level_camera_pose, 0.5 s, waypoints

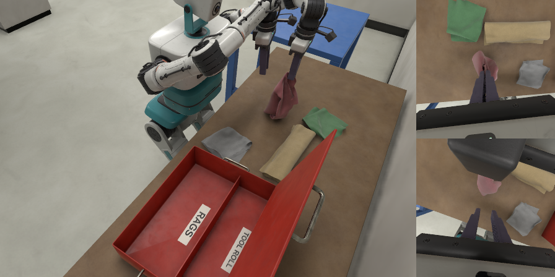R 222 664 924, 10 99 -2, -35 2 -94, 29. L 325 669 887, -3 100 -1, -50 -2 -87, 3. Base. Camera 904, 0 76 65, 100 -1 0
R555666481510599498465502406029 L581667472497600499450498413003 B500500500

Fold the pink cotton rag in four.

R541664468519598504494505400039 L582659475512598487441497420006
